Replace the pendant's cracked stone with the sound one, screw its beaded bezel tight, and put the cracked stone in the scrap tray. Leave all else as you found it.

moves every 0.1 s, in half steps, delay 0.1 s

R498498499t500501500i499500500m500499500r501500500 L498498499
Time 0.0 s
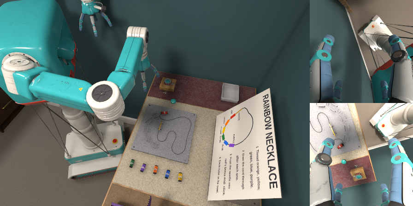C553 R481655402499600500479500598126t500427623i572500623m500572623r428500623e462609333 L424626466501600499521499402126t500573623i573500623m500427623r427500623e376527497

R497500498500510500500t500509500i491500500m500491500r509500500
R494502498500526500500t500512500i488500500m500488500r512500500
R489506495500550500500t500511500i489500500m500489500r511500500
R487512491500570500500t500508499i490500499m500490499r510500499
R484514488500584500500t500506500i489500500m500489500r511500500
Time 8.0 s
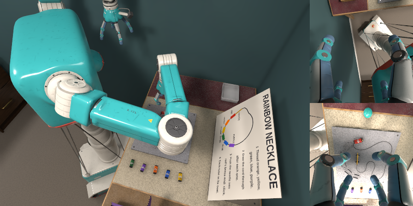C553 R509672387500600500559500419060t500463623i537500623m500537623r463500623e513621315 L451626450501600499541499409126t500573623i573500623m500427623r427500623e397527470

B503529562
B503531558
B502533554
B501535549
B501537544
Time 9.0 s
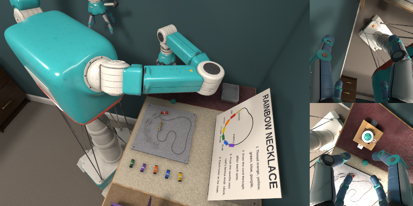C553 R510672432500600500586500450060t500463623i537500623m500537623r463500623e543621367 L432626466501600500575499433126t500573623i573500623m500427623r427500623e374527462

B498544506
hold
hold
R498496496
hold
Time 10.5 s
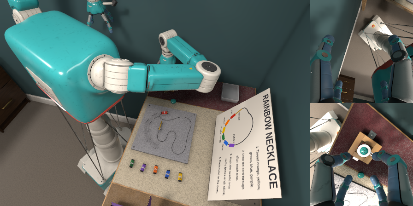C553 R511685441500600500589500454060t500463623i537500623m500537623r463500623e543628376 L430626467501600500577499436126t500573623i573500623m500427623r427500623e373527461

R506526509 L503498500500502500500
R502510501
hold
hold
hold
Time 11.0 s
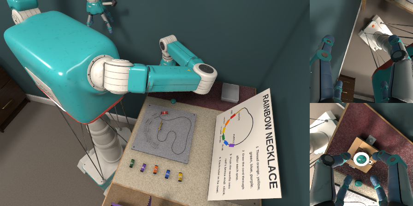C553 R512692443500600500589500455060t500463623i537500623m500537623r463500623e541632377 L430626466501600500577499436126t500573623i573500623m500427623r427500623e373527461

R500514500t500503500i497500500m500497500r503500500
R500528497t500507498i491500498m500491498r509500498
R500536497t500503500i497500500m500497500r503500500
R501538498t500508498i489500497m500489497r511500497
R500532500t500499501i502500501m500502501r498500501
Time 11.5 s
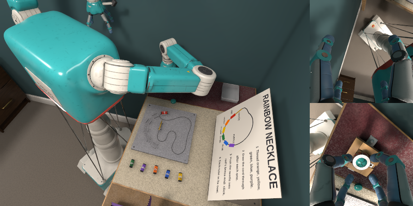C553 R513697443500600500589500455050t500468622i531500622m500531622r469500622e541635377 L430626466501600500577499436126t500573623i573500623m500427623r427500623e373527461

R498522499
R498510499t500496501
hold
hold
hold
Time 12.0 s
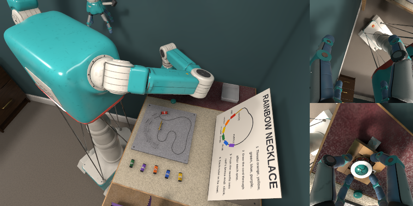C553 R513703443500600500589500455052t500467623i533500623m500533623r467500623e539638377 L430626466501600500577499436126t500573623i573500623m500427623r427500623e373527461

Rt500504500i496500500m500496500r504500500
R500498497500498500500t500505500i495500500m500495500r505500500
R498498499500496500500i495500500m500495500r505500500
Rt500505500i495500500m500495500r505500500
R500498500500498500500t500505500i495500500m500495500r505500500
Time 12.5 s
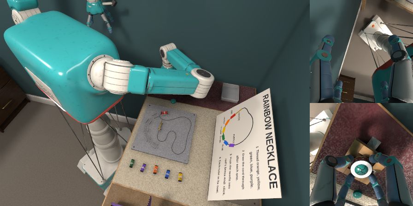C553 R513703443500600500590500456045t500471623i529500623m500529623r471500623e540638377 L430626466501600500577499436126t500573623i573500623m500427623r427500623e373527461

R500498500500496500500i498500500m500499500r502500500
R500498500500484500500t500507497i488500496m500488496r512500496
R501498498500470500500t500515493i476500489m500476489r524500489
R501498498500452500500t500522489i468500482m500467482r533500482e505484504
R500496500500432500500i470500483r532500482
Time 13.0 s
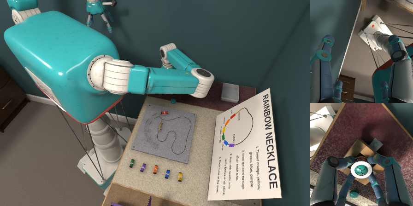C553 R513703443500600500594500467039t500474623i526500623m500527623r473500623e540637377 L430626466501600500577499436126t500573623i573500623m500427623r427500623e373527461

R500496500500410500500m500469483
R500496500501396498500
R500496500501390498500
R499496502498388499500
R498496499498388499500e505476511
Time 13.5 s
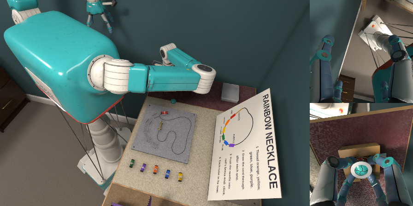C553 R513703443500600501588500547038t500475622i525500622m500526623r474500623e541632378 L430626466501600500577499436126t500573623i573500623m500427623r427500623e373527461

R498496499500388500500
R498496499500390500500
R497498500500390500500
R500498500500390497500
R500496500500388497500e502478511
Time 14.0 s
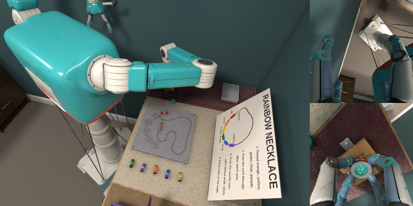C553 R513703443499600500505500600038t500475622i525500622m500526623r474500623e542627380 L430626466501600500577499436126t500573623i573500623m500427623r427500623e373528461

R500496500500388500500
R500496500500390500500
R500498500500390500500
R498498499500390497500
R498496499500388497500
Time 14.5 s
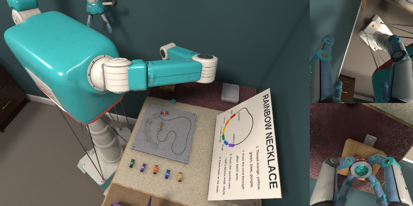C553 R513703443500600500417500556038t500475622i525500622m500526623r474500623e542623382 L430626466501600500577499436126t500573623i573500623m500427623r427500623e373528461

R497496500500388500500e500478510
R500496500500390500500
R500498500500390500500
R498498499500390500500
R498496499501388498500
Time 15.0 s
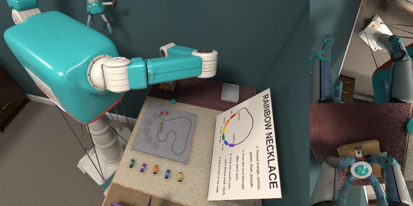C553 R513703443500600500410500457038t500475622i525500622m500526623r474500623e542619384 L430626466501600500577499436126t500573623i573500623m500427623r427500623e373527461

R498496499501388498500
R498496499500390497500
R498498499498390499500e499486509
R499496502500396500500
R499496502500434500500
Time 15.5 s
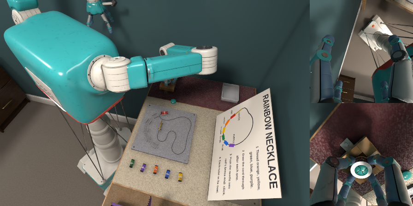C553 R513703443500600500490500400038t500475622i525500622m500526623r474500623e542616386 L430626466501600500577499436126t500573623i573500623m500427623r427500623e373527461

hold
hold
hold
hold
Rt500516493i477500489m499476488r524500488
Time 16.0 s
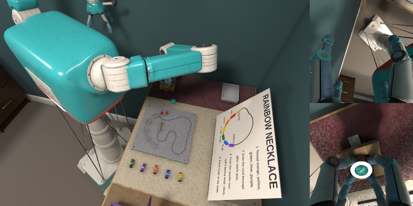C553 R513703443500600500519500402038t500475622i525500622m500526623r474500623e542615386 L430626466501600500577499436126t500573623i573500623m500427623r427500623e373527461

Rt500506498i492500497m500491497r509500497
R498498499500502500500t500499500i501500500m500501500r499500500
R498498499500508500500t500498500i502500500m500502500r498500500
R498498499500526500500t500497500i503500500m500503500r497500500
R498498499500550500500t500496500i503500500m500503500r497500500
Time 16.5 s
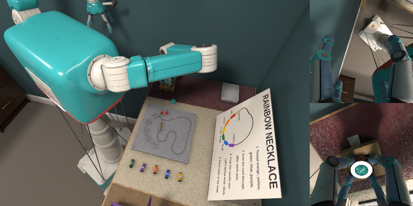C553 R513703443500600500516500401042t500473623i527500623m500528623r472500623e542615386 L430626466501600500577499436126t500573623i573500623m500427623r427500623e373527461

R501498498500576500500t500495500i505500500m500504500r496500500
R501498498500596500500r496500500e501506496
R501498498502604501500
R498496499502606501500
R498498499500606500500
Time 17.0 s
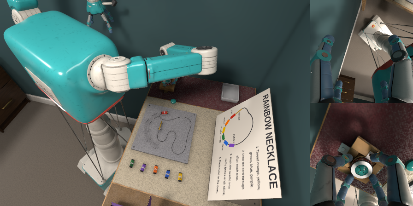C553 R513703443500600500447500415052t500467623i533500623m500533623r467500623e542617385 L430626466501600500577499436126t500573623i573500623m500427623r427500623e373527461

R498498499500606500500
R498498499500606500500e501508496
R500496500500606500500
R500496500500606500500
R498498499502606501500
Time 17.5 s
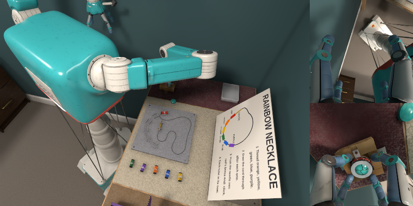C553 R513703443500600500400500497052t500467623i533500623m500533623r467500623e542620384 L430626466501600500577499436126t500573623i573500623m500427623r427500623e373527461

R498498499502606501500
R501498498499606502500e500512493
R500498500499608502500
R498498499502608501500
R498498499502606501500
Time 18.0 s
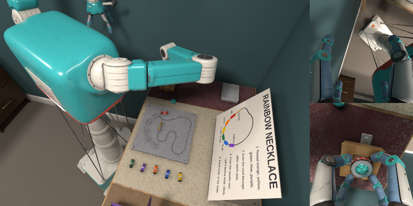C553 R513703443500600499443500582052t500467623i533500623m500533623r467500623e542624382 L430626466501600500577499436126t500573623i573500623m500427623r427500623e373527461

R500496497500604500500e499510494
R500496500500606500500
R500498500500606500500
R498498499502606501500
R498498499502606501500e499514492
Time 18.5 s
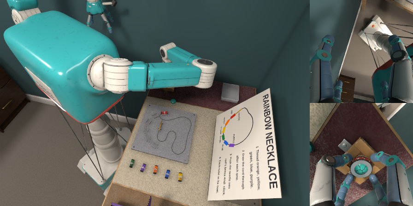C553 R513703443500600500537500593052t500467623i533500623m500533623r467500623e542628380 L430626466501600500577499436126t500573623i573500623m500427623r427500623e373527461

R498498499502606501500
R500498500500608500500
R501498498499606502500
R501496498502606501500
R498496499502606501500e496516495
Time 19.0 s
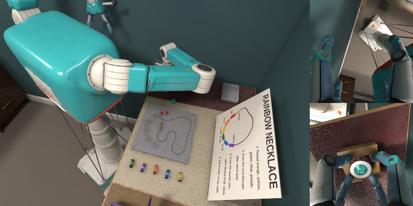C553 R513703443500600500598500520052t500467623i533500623m500533623r467500623e541633378 L430626466501600500577499436126t500573623i573500623m500427623r427500623e373527461

R498498499500598500500
R498498499500562500500
R498498499500524500500
hold
hold
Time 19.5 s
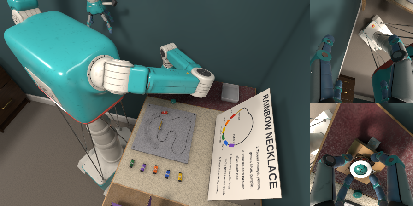C553 R513703443500600500589500454052t500467623i533500623m500533623r467500623e540637377 L430626466501600500577499436126t500573623i573500623m500427623r427500623e373527461

R500498500500498500500t500503500i496500500m500496500r504500500
R500498500500496500500t500504500i495500500m500495500r505500500
Rt500504500m500495500
R498496499500498500500t500504500i495500500m500495500r505500500
R498496499500496500500t500504500i495500500m500495500r505500500
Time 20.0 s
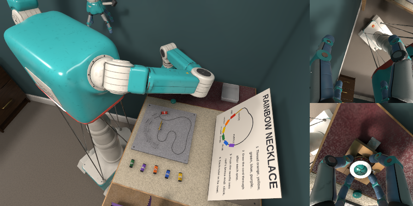C553 R513703443500600500590500456045t500471623i529500623m500529623r470500623e540637377 L430626466501600500577499436126t500573623i573500623m500427623r427500623e373527461

R498498499500492500500t500499500m500495500r500500499
R498498499500474500500t500504499i494500498m500493498r507500498
R500498500500450500500t500513495i482500492m500481492r519500492
R498498499500424500500t500522490i472500485m500471484r530500485
R498496499501404498500t500523489i470500483m500469482r531500483e505478506
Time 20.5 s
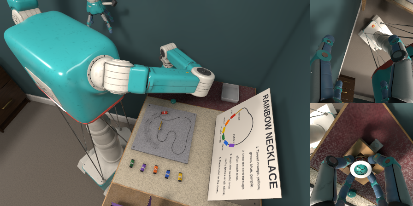C553 R513703443500600500597500475040t500472623i526500623m500526623r473500623e540636377 L430626466501600500577499436126t500573623i573500623m500427623r427500623e373527461

R500496500501396498500m500470483
R500496500500394500500t500521490r530500484
R498496499498394499500
R500496500500394497500
R500496500500394500500e504478508
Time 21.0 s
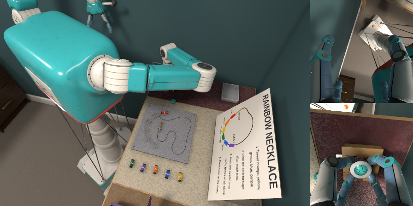C553 R513703443500600500577500564038t500474622i525500622m500525622r474500622e541631379 L430626466501600500577499436126t500573623i573500623m500427623r427500623e373527461

R500496500500396500500
R498496499500394500500
R498498499500394497500
R498498499501392498500
R498498499500392500500e501480508
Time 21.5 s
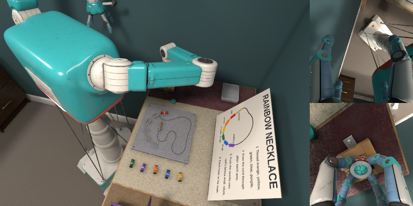C553 R513703443500600500491500600038t500474622i525500622m500525622r474500622e542626381 L430626466501600500577499436126t500573623i573500623m500427623r427500623e373527461

R500496500498394499500
R500496500498394499500
R497496500500394500500
R498496499500394500500
R498496499501394498500
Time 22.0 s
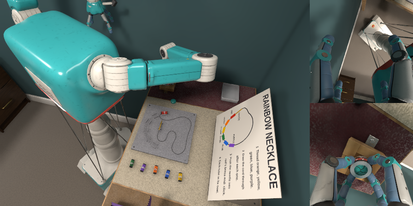C553 R513703443500600500412500547038t500474622i525500622m500525622r474500622e542622383 L430626466501600500577499436126t500573623i573500623m500427623r427500623e373527461

R500498500501392498500
R498498499500394497500e500480510
R498496499498394499500
R497496500500394500500
R500496500500394500500
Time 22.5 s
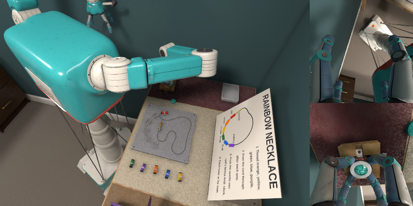C553 R513703443500600500412500452038t500474622i525500622m500525622r474500622e542618385 L430626466501600500577499436126t500573623i573500623m500427623r427500623e373527461

R498496499501392498500
R497498500501392498500i471499485r530499485
R497498500500394500500
R497498500500402500500i471499485r529499485
R497498500500436500500i471499485r529499485
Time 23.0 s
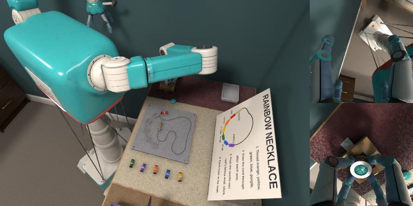C553 R513703443500600500491500400038t500474622i525500622m500525622r474500622e542616386 L430626466501600500577499436126t500573623i573500623m500427623r427500623e373527461

Ri471499485r529499485
R497496500500496500500i471499485r529499485
Ri471499485r529499485e498494506
Ri471499485r530499485
Ri471499485r530499485
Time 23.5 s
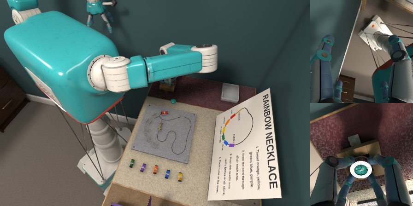C553 R513703443500600500520500402038t500474622i525500622m500525622r474500622e542614386 L430626466501600500577499436126t500573623i573500623m500427623r427500623e373527461

Rt500516493i477499490m500477489r523499490
R498498499500502500500t500506498i492500497m500492497r508500497
Rt500499500i501500500m500501500r499500500
R498498499500504500500t500498500i502500500m500502500r498500500
R498498499500508500500t500497500i503500500m500502500r497500500
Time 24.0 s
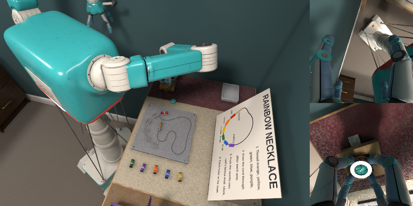C553 R513703443500600500519500402040t500473623i527500622m500526623r473500623e542614386 L430626466501600500577499436126t500573623i573500623m500427623r427500623e373527461

R498498499500526500500t500497500i503500500m500503500r497500500
R498498499500550500500t500497500
R498498499500572500500t500499500
R500496500502586501500t500499500i502500500m500503500r498500500
R500496500502592501500t500499500r498500500
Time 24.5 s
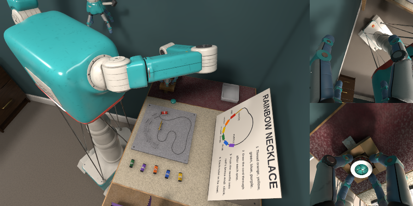C553 R512703443500600500484500401048t500469623i530500623m500530623r469500623e542615386 L430626466501600500577499436126t500573623i573500623m500427623r427500623e373527461

R498498499500594500500i502500500r498500500
R498498499500594500500t500499500e499506502
R500498500500594500500m500501500
R501496498500594500500
R500498497500594500500
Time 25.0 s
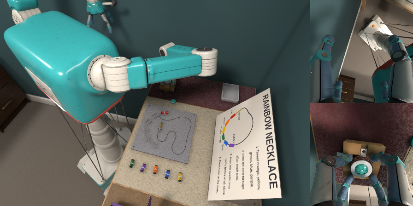C553 R513703443500600500415500448052t500467623i533500623m500532623r467500623e542618385 L430626466501600500577499436126t500573623i573500623m500427623r427500623e373527461

R498498499502594501500
R498498499502594501500
R500496500500594500500e500508497
R500496500499588502500
R500498500500554500500
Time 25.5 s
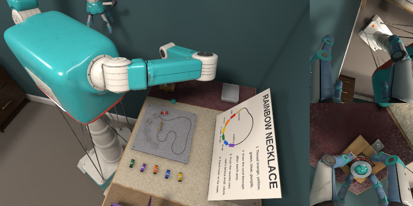C553 R513703443500600500405500533052t500467623i533500623m500533623r467500623e542621383 L430626466501600500577499436126t500573623i573500623m500427623r427500623e373527461

R500498497500520500500
hold
hold
Rt500503500i497500500m500496500r504500500
R500498500500498500500t500504500i496500500m500495500r505500500
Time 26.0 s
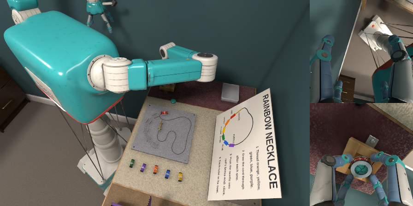C553 R513703443500600500416500554052t500467623i533500623m500533623r467500623e542622383 L430626466501600500577499436126t500573623i573500623m500427623r427500623e373527461

hold
R498498499500496500500t500504500i496500500m500495500r505500500
Rt500504500i496500500m500495500r505500500
R498498499500494500500m500495500r505500500
R498498499500474500500t500501500i499500500m500498499r502500499
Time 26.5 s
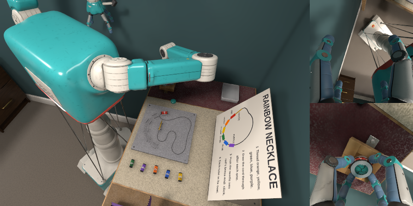C553 R513703443500600499415500553042t500472623i528500623m500528623r472500623e542622383 L430626466501600500577499436126t500573623i573500623m500427623r427500623e373527461

R498498499500450500500t500508497i487500496m500486495r514500495
R498498499500428500500t500517493i476500489m500475488r525500488
R500496500500414500500t500522489i469500483m500468482r532500482
R500496500501408498500m500470483e500486507
R500496500501406498500i471500484r530500483
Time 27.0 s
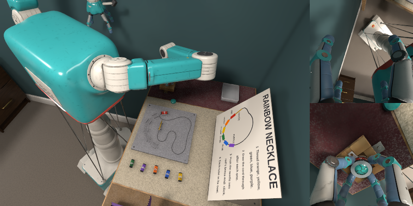C553 R513703443500600499400500505038t500474622i526500622m500525623r475500623e542621383 L430626466501600500577499436126t500573623i573500623m500427623r427500623e373527461

R498496499500406500500
R498496499500408500500
R500496500501406498500
R498496499501406498500e499484509
R498496499498406499500
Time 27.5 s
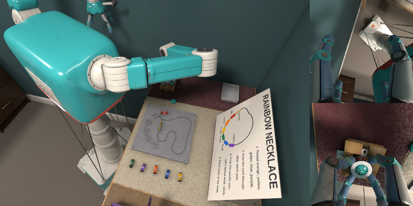C553 R513703443500600500432500427037t500475622i526500622m500525622r475500622e542618384 L430626466501600500577499436126t500573623i573500623m500427623r427500623e373527461

R499496502500406500500
R500496500500406500500
R498496499501412498500
R498492499501444498500
R498488499500480500500
